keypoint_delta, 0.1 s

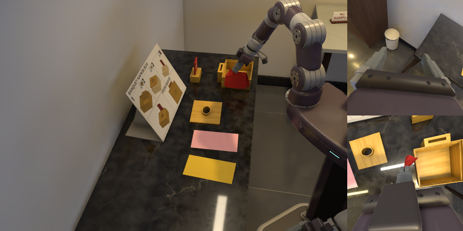R 262 1071 1513, -44 89 12, 24 -1 97, 1. L 307 1052 530, -81 55 -17, -25 -6 97, 94. Base. Camera 1226, -3 67 74, 100 5 0

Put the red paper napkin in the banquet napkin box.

R500500500501500504499500495 B500500500
